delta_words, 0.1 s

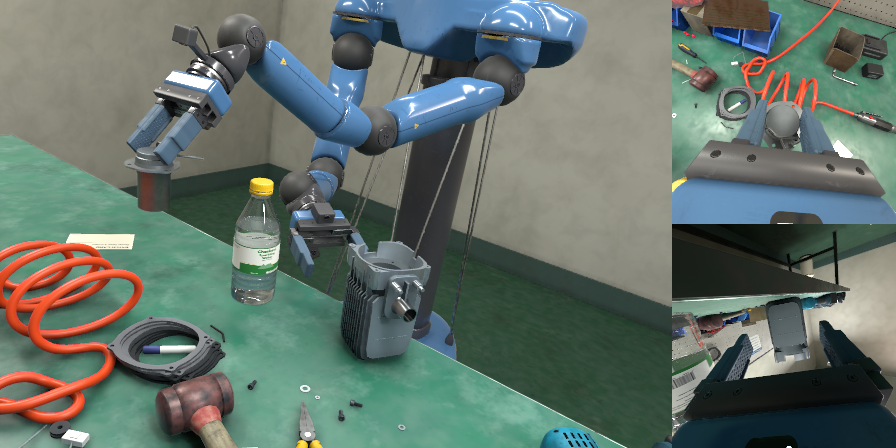R 51 364 756, 38 25 -89, 92 0 39, 94. L -231 191 693, -41 67 -62, -83 0 55, 47. Camera 420, 5 36 93, 99 -13 0

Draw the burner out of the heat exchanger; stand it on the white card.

R away 1 tipaway 0 L left 36 down 8 away 39 cw 4 close 10
